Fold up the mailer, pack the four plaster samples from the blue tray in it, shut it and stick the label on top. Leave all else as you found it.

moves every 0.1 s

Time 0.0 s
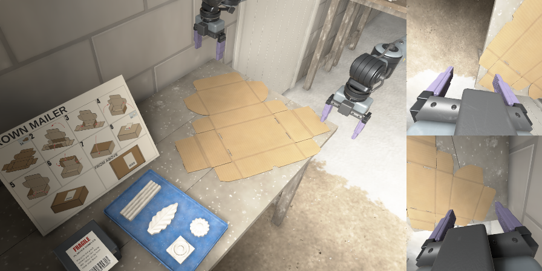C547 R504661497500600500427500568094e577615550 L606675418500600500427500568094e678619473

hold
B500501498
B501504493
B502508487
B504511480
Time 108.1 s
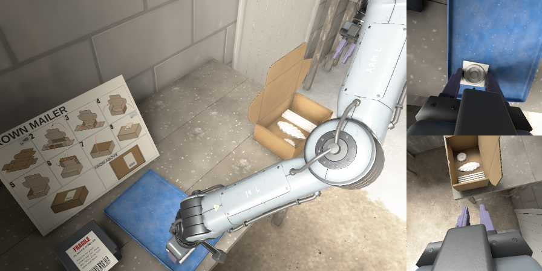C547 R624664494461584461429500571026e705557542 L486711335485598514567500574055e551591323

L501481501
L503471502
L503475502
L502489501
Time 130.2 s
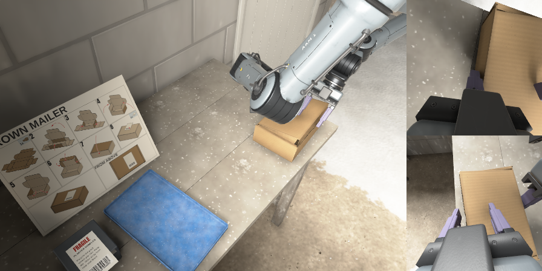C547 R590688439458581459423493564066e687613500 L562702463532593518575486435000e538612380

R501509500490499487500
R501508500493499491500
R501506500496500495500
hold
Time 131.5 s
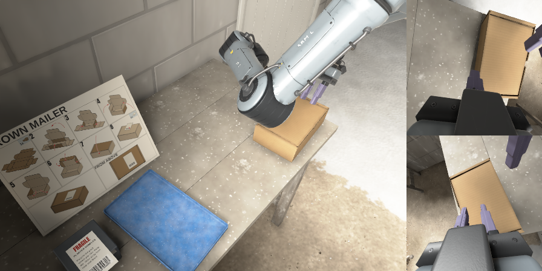C547 R589678452462582457436510576030e688610506 L553683457531593519575488436000e530607371

R495467543501518499470 L472457471508500504500e466461453
R494467544501518500500 L470460469513499507526e479458438
R496467543502518500500 L472462466515499508500
R497466543502518499500 L471462466516499509500
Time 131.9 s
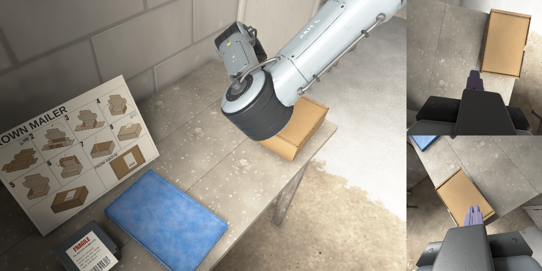C547 R588663471453583471459509591002e694604513 L541665444522591534577506436000e520589347

R495466544501518499500e503485520 L468462467516498509500
R495468543501517499500e500485521 L468463468516498509500
R496472539502516499500 L472466473515499508500
R497476532502514500500 L477471477513500507500
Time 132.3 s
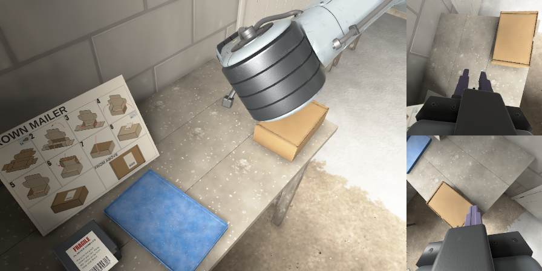C547 R586648491448584487487507599000e695597521 L527647429508582556575532442026e517556325

R497481524501510500500 L482478483510500505500
R498487517500507499500 L488485488507500504500
R499494510 L493492494
R500498503
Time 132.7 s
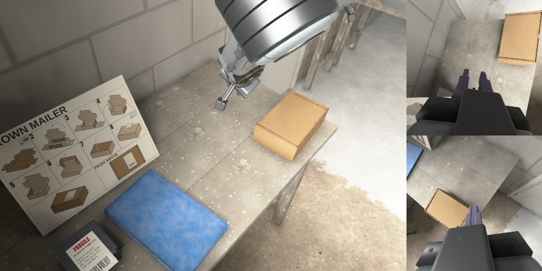C547 R585643498447585492496507600000e693595525 L522642425504578563573540445026e514536325

R501500500501500500500
L500500500
hold
B499500500
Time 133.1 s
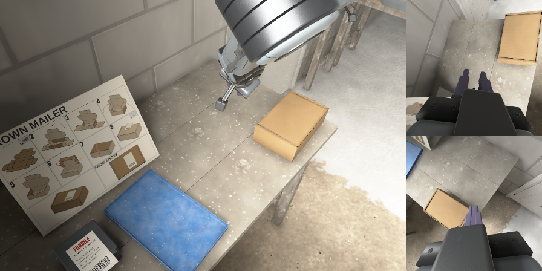C547 R585643498447585493496506600000e693595525 L522642424504578563574540445026e514536325

B490501504
B475501510
B461501516
B452501519
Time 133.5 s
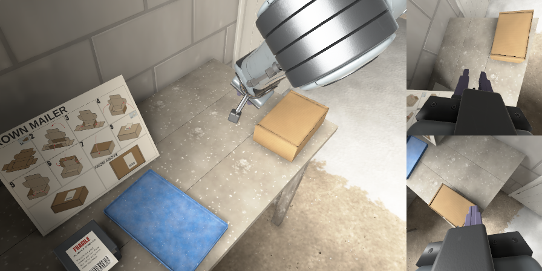C547 R589643490448585491493506600000e697595520 L529642415503578563575540447026e523536315

B452501519
B460501516
B474501511
hold
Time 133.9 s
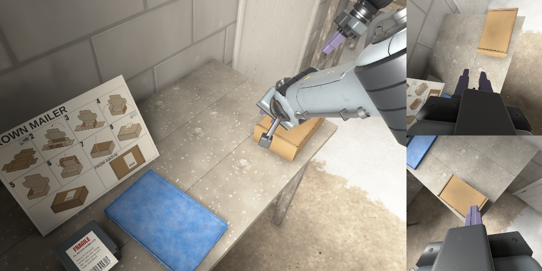C547 R599643475448585489488506599000e705595511 L542642397500578563578540451026e541536298

hold
hold
hold
hold
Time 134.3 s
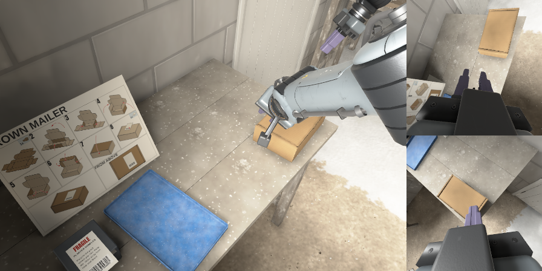C547 R599643476448585489488506599000e705595511 L542642398500578563577540451026e541536298

hold
hold
R500502500 L500502500
R500507500e500507500 L500507500e500507500
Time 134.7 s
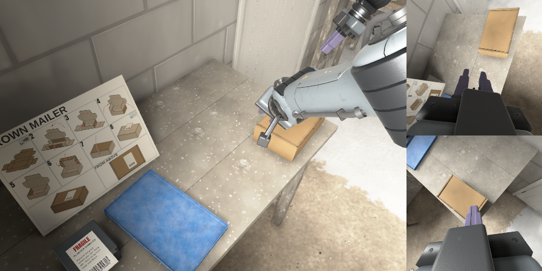C547 R599643476448585489488506599000e705595511 L541642398500578563577540451026e541536298

R500514500e500515501 L500514500e500514500
R500520500e500520500 L500520500e500520500
R500524500e502521498 L500524500e501525499
R500524500e502521498 L501524500e501525499
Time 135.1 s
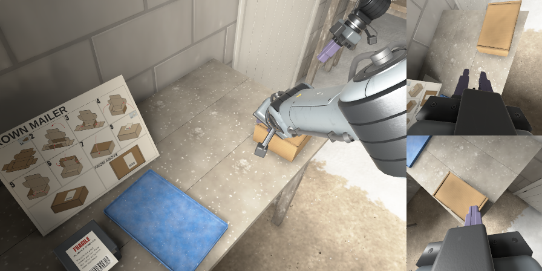C547 R599652476448585489488506599000e705603510 L541650398500578563577540451026e541545298

R500523500e502521499 L501523500e500523500
R500521500e501521499 L500521500e500521500
R500520500e500520500 L500521500e500521500
R500519500e500519501 L499518500e500518500
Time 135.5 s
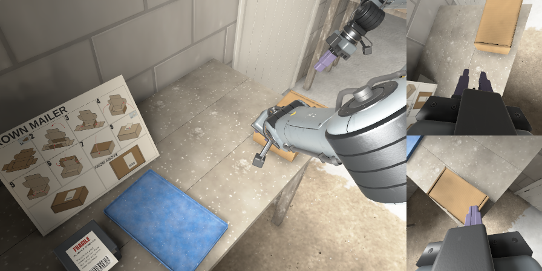C547 R599662476448585489488506599000e705612510 L542661398500578563578540451026e542555298

R500519500e500519501 L500519500e500518500
R500519500e500520500 L500519500e500519500
R500520500e500520500 L500521500e500520500
R500519500e500520500 L500519500e500519500
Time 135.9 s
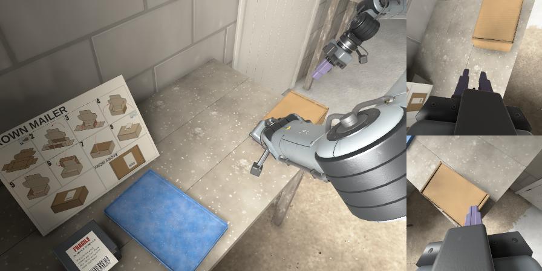C547 R599670476448585489488506599000e705621510 L541669398500578563577540451026e541563298

R500519500e500520500 L500519500e500519500
R500520499e500520500 L499519500e500519500
R500518500e499520501 L500518500e500517500
R500512500e497518503 L500512500e498511501
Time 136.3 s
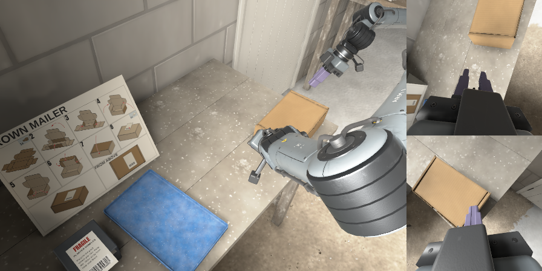C547 R599679476448585489488506599000e705630510 L542678398500578563577540451026e541572298

R500506500e497510503 L500506500
hold
hold
hold
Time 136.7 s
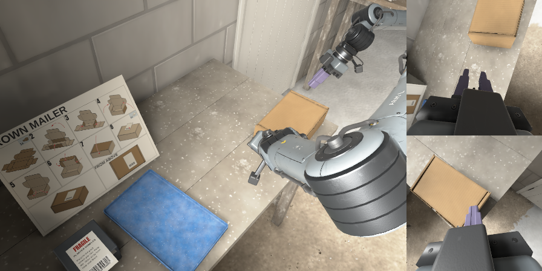C547 R599680476448585489488506599000e705632511 L541678398500578563577540451026e541573298

hold
L490493490500500500508
L478485480500500501500
L467478470500499505500
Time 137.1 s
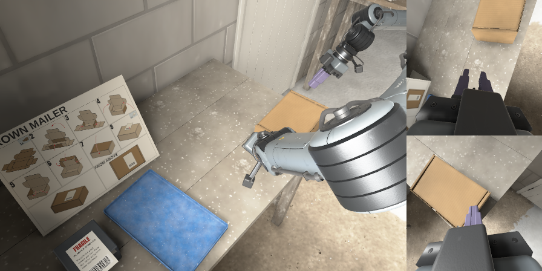C547 R599680476448585489488506599000e705632511 L537675394499578563577540451026e540564300

L462475464500498509500
L459478460500497511500
L456484459500497511500
L455491458500497510500
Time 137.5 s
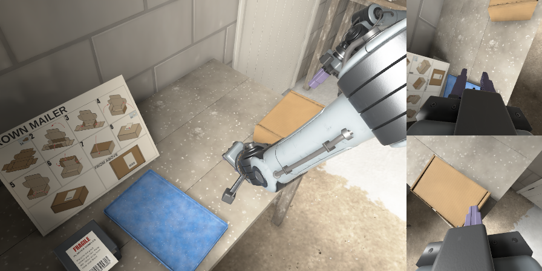C547 R599680476448585489488506599000e705632511 L519666377485577562572551454034e543543305

L455496458500497510500
L455500457500497511500
L455501457500497511500e500506496
L455502457499497511500e499510496
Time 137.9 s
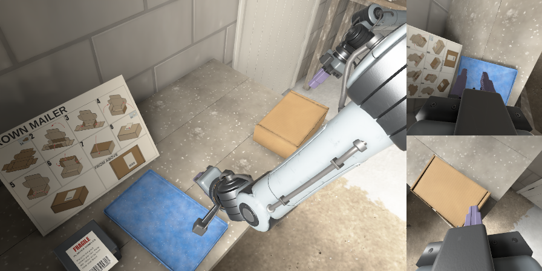C547 R599680476448585489488506599000e705632511 L497665355469573561564563457034e544543303

L455502457499497511500e500514493
L455502458500497511500e500517492
L456502457500497511500
L456502458500496511500
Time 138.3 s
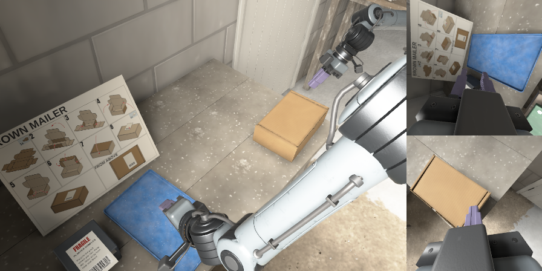C547 R599680476448585489488506599000e705632511 L477666336455567559555573459034e544550300

L455501458500496511500
L455502458500497511500
L455503458499497510500
L454507460499497508500
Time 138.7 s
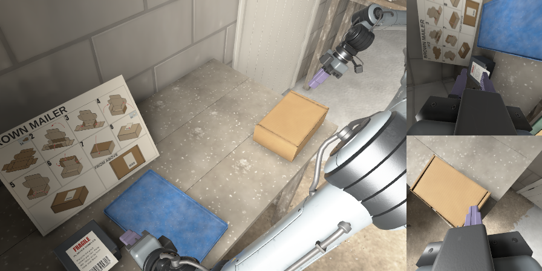C547 R599680476448585489488506599000e705632511 L458667318443560557545580460034e544564296

L455514465500498506500
L464524479
L475531494
L485529504
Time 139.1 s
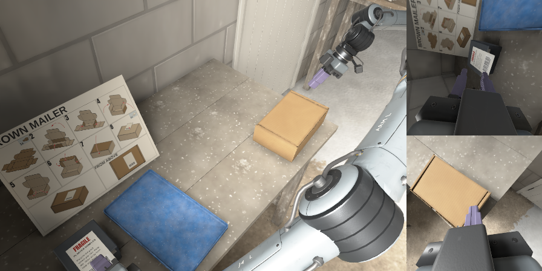C547 R599680476448585489488506599000e705632511 L444677310441557557542582461034e544589298

L491523506
L496513504
hold
L499500500
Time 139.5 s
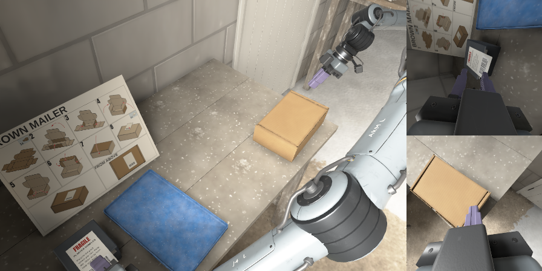C547 R599680476448585489488506599000e705632511 L442682312441557556542582461034e543596301

hold
L500502500
L499513502500499501500
L498524505
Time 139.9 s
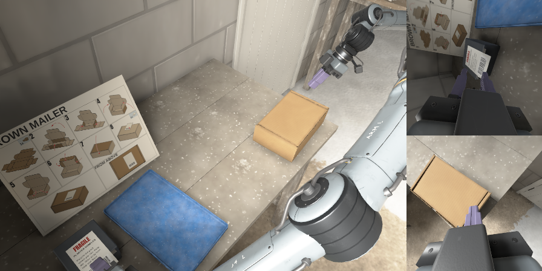C547 R598680475448585489488506599000e705632511 L442684312440557556542582461034e543599302

L498525506
L497518505
L495511503
L494507504499500500500
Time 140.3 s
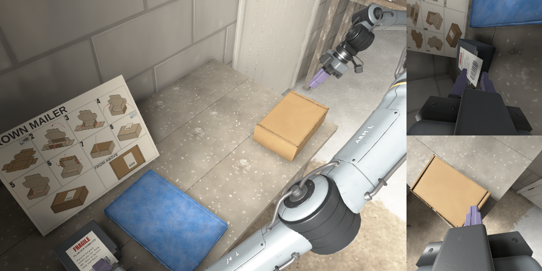C547 R599680476448585489488506599000e705632511 L440693314440557556542582461034e542609308

L494506505
L495504505
L496498504
L497493502
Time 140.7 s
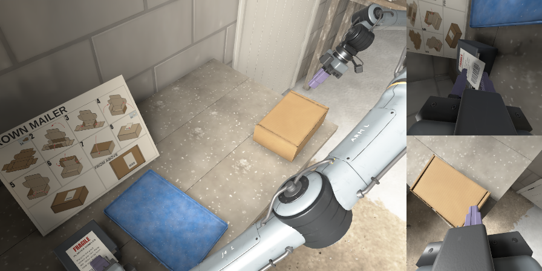C547 R599680476448585489488506599000e705632511 L438693316440557556542582461034e541611311

L498491501
L499491501
L499494501
hold
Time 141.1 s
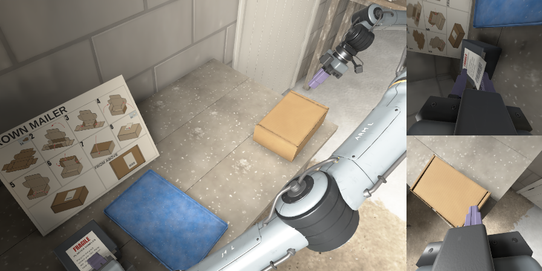C547 R599680476448585489488506599000e705632511 L438690317439557555542582461034e541606308

hold
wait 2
L500500500500500500466
hold
hold
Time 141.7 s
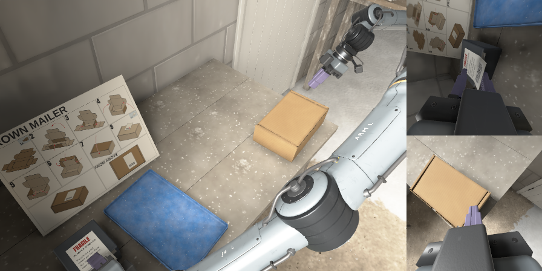C547 R599680476448585489488506599000e705632511 L438690317440557555542582461034e541606308

hold
hold
hold
hold
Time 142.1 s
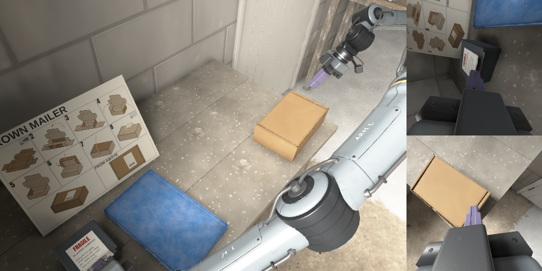C547 R599680476448585489488506599000e705632511 L438690316440558555542582461000e541606308

hold
L498498502
L498490502
L497479503
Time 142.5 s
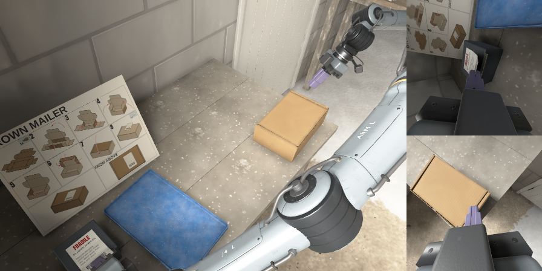C547 R599680476448585489488506599000e705632511 L437687317440557555542582461000e541604307

L498466500
L500458499
L500456499
L500461500
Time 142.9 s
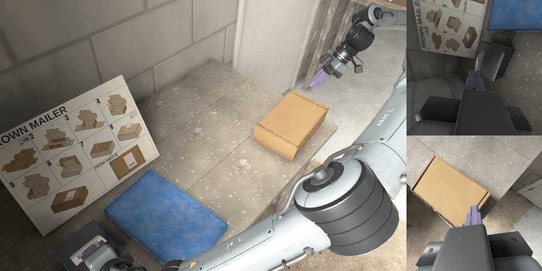C547 R599680476448585489488506599000e705632511 L437670317439557555542582461000e542587299

L501476501
hold
hold
hold
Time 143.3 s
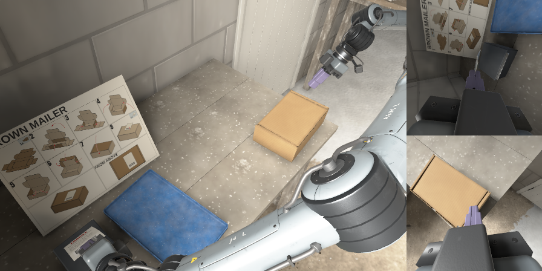C547 R599680476448585489488506599000e705632511 L438666317440557555542582461000e542581298

hold
hold
L499500500
hold
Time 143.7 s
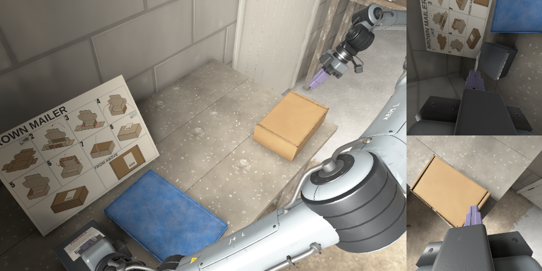C547 R599680476448585489488506599000e705632511 L437666317440557555542582461000e542581298

hold
hold
L509497511501500501500
L520493524
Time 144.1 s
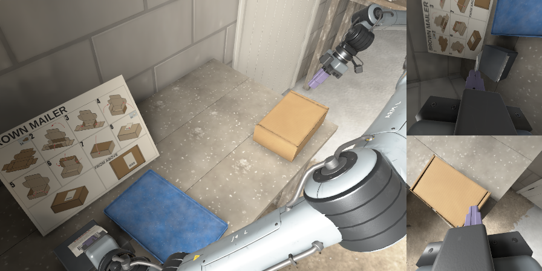C547 R599680476448585489488506599000e705632511 L440665321439556556541583461000e543580297

L531493534501499501500
L539494539502499502500
L544497541503500502500
L546499540502500502500
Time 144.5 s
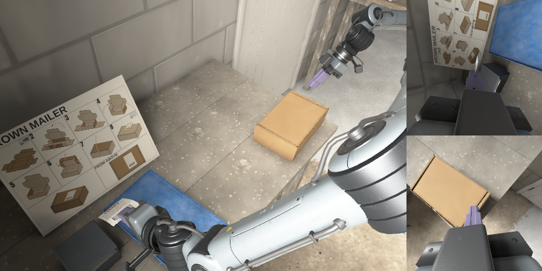C547 R599680476448585489488506599000e705632511 L457663337437553556539585464000e545565295

L547501539502500502500
L546501539502500502500
L546501539502500502500
L547502539502500502500
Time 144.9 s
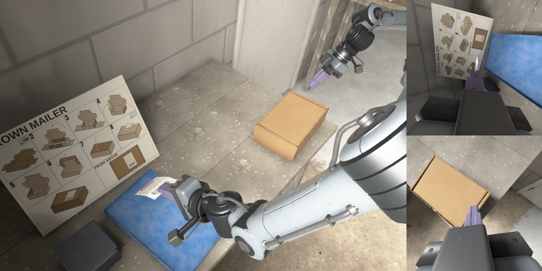C547 R599680476448585489488506599000e705632511 L477663354434550557537587466000e546559295

L547502539503500502500
L547502539
L546501538502500502500
L546501538502499502500
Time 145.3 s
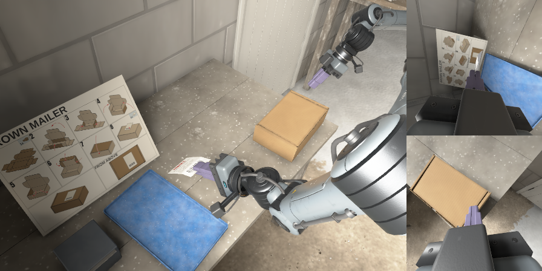C547 R599680476448585489488506599000e705632511 L498663371433546558535589469000e545564295

L546502539502499502500
L546502539503500502500
L546501539503500502500
L546501538502499502500
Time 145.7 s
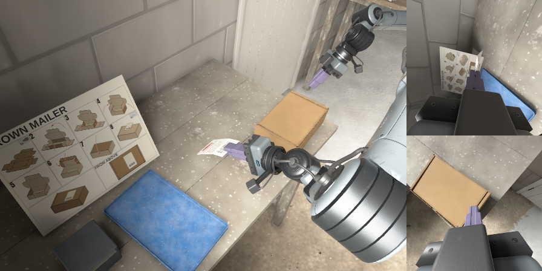C547 R599680476448585489488506599000e705632511 L518664388431543558533590472000e545583295

L547502538502499502500
L547502539502500503500
L547501540502500503500
L547501540502500502500e549574517
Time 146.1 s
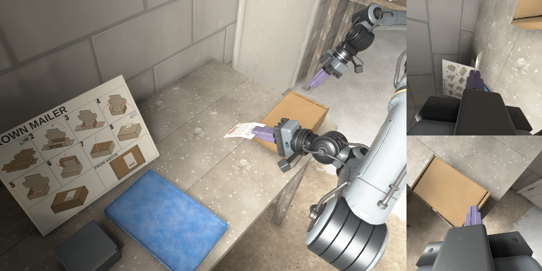C547 R599680476448585489488506599000e705632511 L539664406429539559530592475000e553614302

L546501539502500502500e569569514
R501500500 L547502537502499502500e583560515
L547501538502499503500e590547520
L546501538e584534526
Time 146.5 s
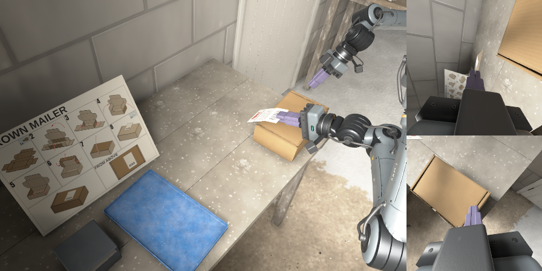C547 R599680476448585489488506599000e705632511 L559665422427535559527594478000e588641309

L546502538501500501500e566526533
L545502539e560518536
L544504541e557511537
L543509541
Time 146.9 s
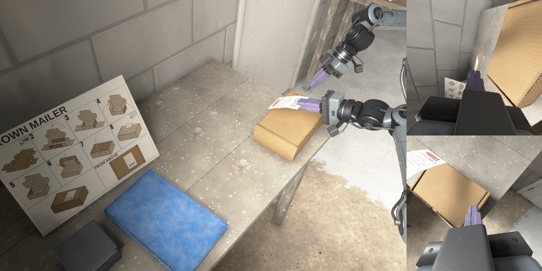C547 R599680476448585489488506599000e705632511 L579667440427534559527594479000e616649325

L535514536
L525518529
L514523517
R498500498 L507525506
